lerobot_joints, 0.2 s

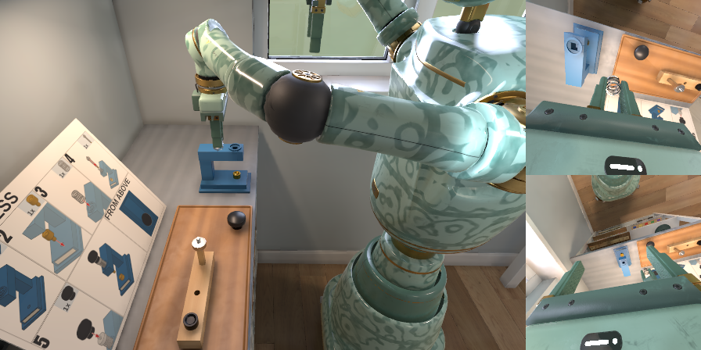R joints 143 28 -91 105 -88 122 -141, 341 -87 407, 0 0 -100, 0 100 0, 110. L joints 108 7 -94 67 137 -112 102, 545 18 207, 0 1 -100, -8 100 1, 22. Torso joints 321. Base. Camera 397 641 589, 5 -79 -61, -100 -7 1
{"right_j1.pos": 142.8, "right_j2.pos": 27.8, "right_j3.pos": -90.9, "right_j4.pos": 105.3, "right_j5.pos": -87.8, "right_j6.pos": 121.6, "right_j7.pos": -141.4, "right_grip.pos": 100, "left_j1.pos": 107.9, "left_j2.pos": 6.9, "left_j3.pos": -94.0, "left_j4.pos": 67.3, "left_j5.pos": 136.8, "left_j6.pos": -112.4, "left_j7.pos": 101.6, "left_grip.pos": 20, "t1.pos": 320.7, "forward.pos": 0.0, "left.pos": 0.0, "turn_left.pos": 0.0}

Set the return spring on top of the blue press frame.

{"right_j1.pos": 142.7, "right_j2.pos": 27.8, "right_j3.pos": -90.9, "right_j4.pos": 105.3, "right_j5.pos": -87.7, "right_j6.pos": 121.6, "right_j7.pos": -141.4, "right_grip.pos": 100, "left_j1.pos": 107.4, "left_j2.pos": -0.5, "left_j3.pos": -94.3, "left_j4.pos": 62.7, "left_j5.pos": 136.3, "left_j6.pos": -111.0, "left_j7.pos": 103.6, "left_grip.pos": 0, "t1.pos": 320.6, "forward.pos": 0.0, "left.pos": 0.1, "turn_left.pos": 0.0}
